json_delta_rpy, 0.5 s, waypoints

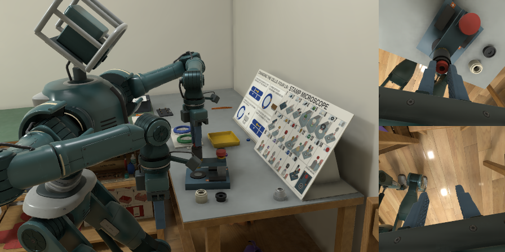R 342 -321 149, 0 -1 -100, 31 -95 1, 47. L 351 121 153, 0 0 -100, 52 -85 0, 21. Base. Camera 566 -1007 616, -19 92 -33, 98 19 -5

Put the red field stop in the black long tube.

{"right": {"position": {"x": 0.2, "y": 0.8, "z": 0.3}}, "left": {"position": {"x": 0.1, "y": -0.6, "z": -2.2}, "rotation": {"roll": 0.0, "pitch": 0.0, "yaw": 0.4}, "grip": 0.16}, "base": {"forward": 0.0, "left": -0.2, "turn_left": 0.0}}
